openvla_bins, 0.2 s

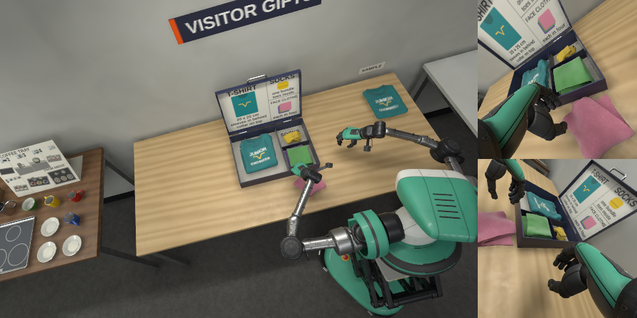R 563 -76 1455, 8 43 90, -89 -37 26, 29, tips 15 25 124, 20 69 125, 4 69 125, -13 69 122, -28 71 109. L 335 85 1447, 18 49 85, 41 75 -51, 34, tips 15 -22 124, 21 -71 125, 4 -72 125, -12 -72 122, -27 -74 110. Base. Camera 2270, -16 -46 -87

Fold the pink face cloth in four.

128 128 128 128 128 128 76 128 128 128 128 128 128 128 128 128 128 128 128 128 128 128 126 135 135 128 123 120 89 128 128 128 128 128 128 128 128 128 128 128 128 128 128 128 128 128 128
